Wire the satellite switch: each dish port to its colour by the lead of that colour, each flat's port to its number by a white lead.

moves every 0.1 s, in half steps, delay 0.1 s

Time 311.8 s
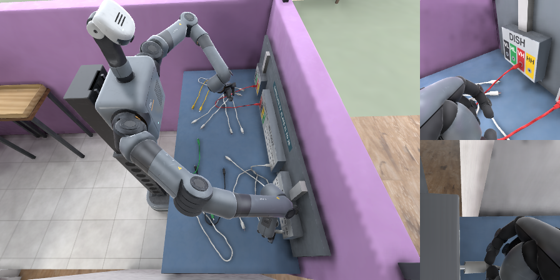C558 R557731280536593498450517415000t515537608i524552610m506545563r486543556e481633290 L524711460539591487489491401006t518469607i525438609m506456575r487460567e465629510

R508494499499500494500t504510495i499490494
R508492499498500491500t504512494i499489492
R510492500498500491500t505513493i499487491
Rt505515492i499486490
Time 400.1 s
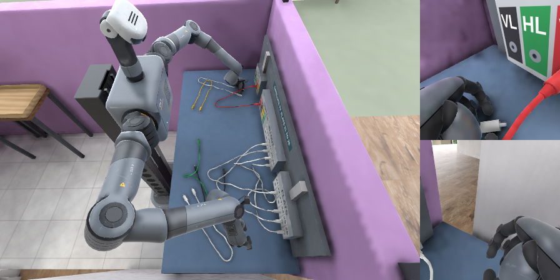C558 R526711276540591513513508401006t518530607i525562609m506544575r487540567e440610269 L547746511530595490481496402014t517475607i526432609m506456575r487459567e466641513

hold
Lt500498501i500502500
Lt500496500i499505500
hold
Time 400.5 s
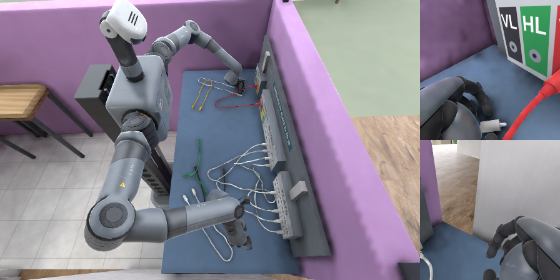C558 R526711276540591513513508401006t518530607i525562609m506544575r487540567e440610269 L547746511530595490481496402014t517475607i526432609m506456575r487459567e466641513

Li500505500
L500506502t500498501i500505500
Lt500498501i500505500
Lt500497501i500505500
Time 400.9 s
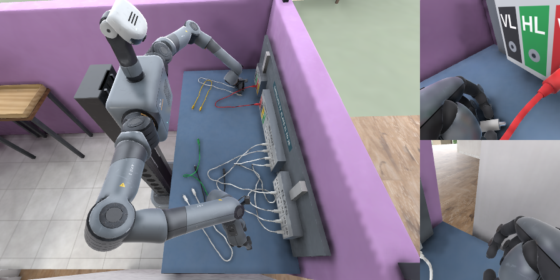C558 R526711276539591513513508401006t518530607i525562609m506544575r487540567e440610269 L547746511530595490481496402007t517471607i525439609m506456575r487459567e466641513

Li500505500
Lt500497500i500502500
Lt500497498i500504497m500500499r500500499
Lt501491496i499509494m500500497r500500497
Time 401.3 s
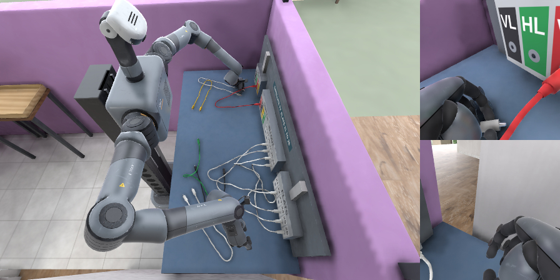C558 R526711275540591513513508401006t518530607i525562609m506544575r487540567e440610269 L547746511530595490481496402003t518469607i525443609m506456575r487459567e466641513

Lt502487494i499513491
L500502502500500502500i499512493m500500497r500500497
L500486502493500507500t502486495i499513493m500500497r500500497
L495464503483500513500t502488496i499511495m500500497r500500497
